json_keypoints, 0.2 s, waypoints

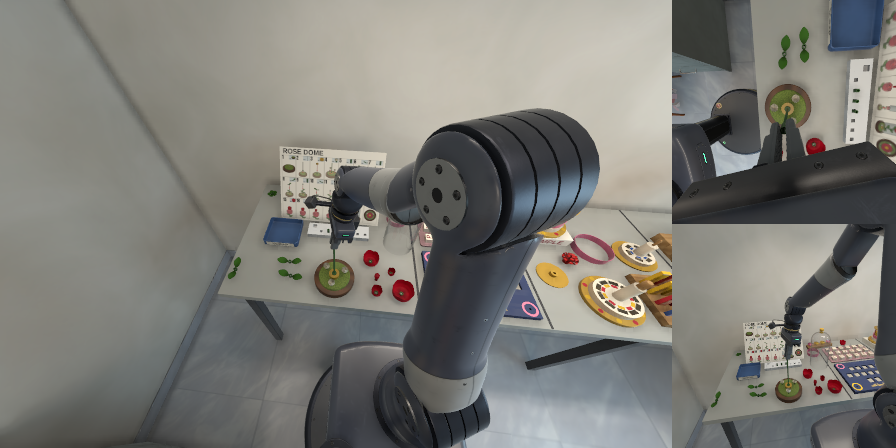R 402 205 225, -5 19 -98, 97 25 0, 9. Base. Head 6 50. Camera 17 162 779, 64 6 -77, 10 -100 0
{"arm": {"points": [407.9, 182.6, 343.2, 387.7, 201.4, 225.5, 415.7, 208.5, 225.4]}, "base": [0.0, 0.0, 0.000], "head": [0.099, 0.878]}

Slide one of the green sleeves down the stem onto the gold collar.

{"arm": {"points": [408.4, 178.0, 321.5, 387.9, 201.9, 204.9, 414.0, 208.5, 204.8]}}
